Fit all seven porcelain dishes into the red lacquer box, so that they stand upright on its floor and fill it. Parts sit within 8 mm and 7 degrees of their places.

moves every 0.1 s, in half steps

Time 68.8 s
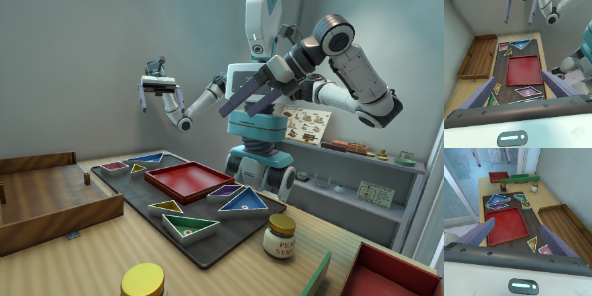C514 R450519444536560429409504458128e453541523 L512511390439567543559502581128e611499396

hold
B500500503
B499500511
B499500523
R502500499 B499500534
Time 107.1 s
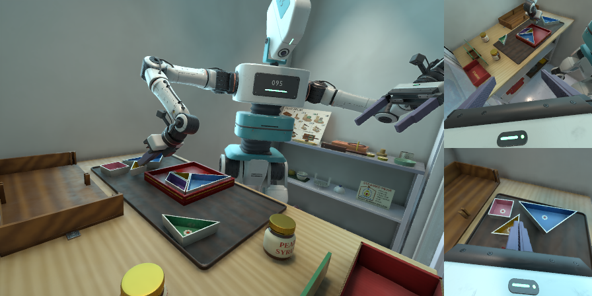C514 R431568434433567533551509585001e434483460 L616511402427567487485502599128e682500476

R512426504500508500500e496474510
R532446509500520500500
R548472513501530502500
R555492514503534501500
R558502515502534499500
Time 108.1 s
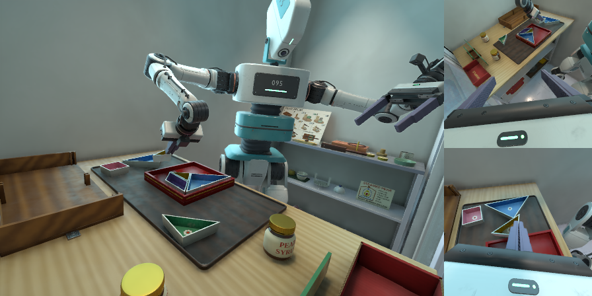C514 R457558441459566563588509547001e441481451 L616511402427567487485502599128e682500476

R558506515500534500500
R558508515500534500500
R555506514499534498500
R554506515499534498500
R549506514500530500500
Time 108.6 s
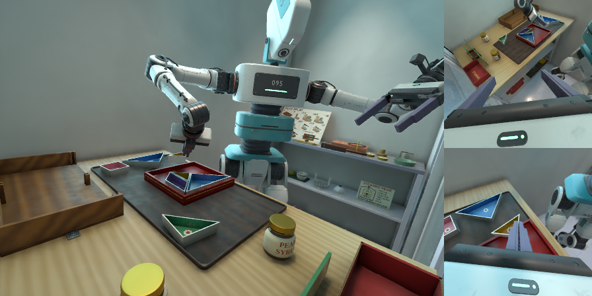C514 R472560446482567572598509517001e442483450 L617511402427567487485502599128e682500476

R537504511500522500500
R525502507500516500500
R512502504
R503500501
hold
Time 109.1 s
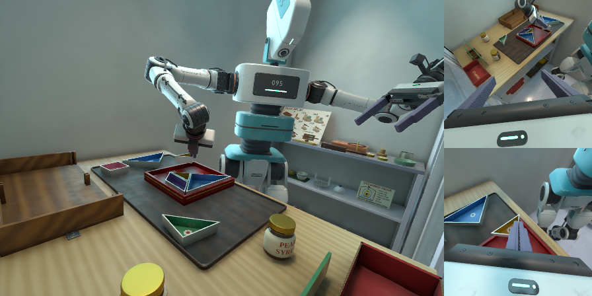C514 R478560448491567574600509504001e441484451 L617511402427567487485502599128e683500476

hold
R500506500
R500512500
R500520500
R498528501
R498530501
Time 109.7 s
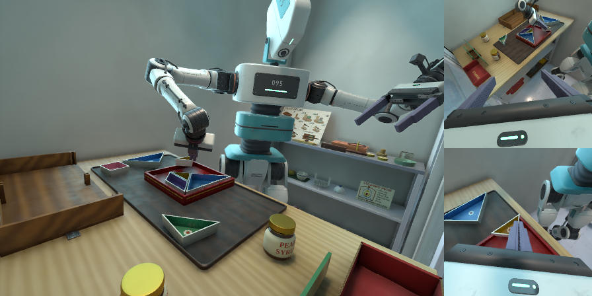C514 R478565448491567574600509504001e442486450 L617511402427567487485502599128e683500476

R498526501e506502493
R498520501e505504496
R500512500e503504497
R500506500
hold
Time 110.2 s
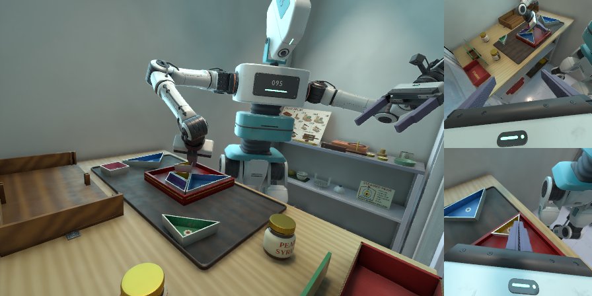C514 R478569448491567574600509504001e443487449 L617511402427567487485502599128e683500476

hold
R500502500499500498514
hold
hold
R500500500
